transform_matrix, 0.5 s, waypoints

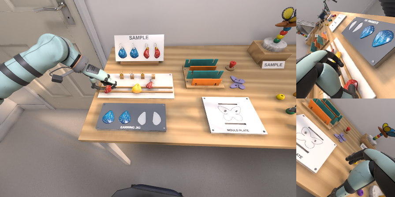R 419 -373 92, 0 0 -100, 100 0 0, 81, tips 13 -10 103, 18 89 104, 3 90 105. L 520 248 44, 0 -1 -100, -12 99 -1, 31, tips 13 -10 91, 13 -69 91, 5 -37 62. Base. Head 9 38. Camera 223 13 425, 57 12 -81, 14 -99 -4
right matrix: 0.001 1.000 0.000 0.419 1.000 -0.001 0.000 -0.373 0.000 0.000 -1.000 0.092; gripper: 0.081; thumb: 0.013 -0.010 0.103; index: 0.018 0.089 0.104; middle: 0.003 0.090 0.105
left matrix: -0.993 -0.115 -0.003 0.520 -0.115 0.993 -0.007 0.248 0.004 -0.006 -1.000 0.044; gripper: 0.031; thumb: 0.013 -0.010 0.091; index: 0.013 -0.069 0.091; middle: 0.005 -0.037 0.062
base: 0.000 0.000 0.000
head: 0.151 0.661

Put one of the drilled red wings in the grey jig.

right matrix: 0.001 1.000 0.001 0.419 1.000 -0.001 0.001 -0.373 0.001 0.001 -1.000 0.092
left matrix: -0.999 -0.048 0.003 0.538 -0.048 0.999 -0.001 0.254 -0.003 -0.001 -1.000 0.035; middle: 0.005 -0.037 0.061
head: 0.150 0.661
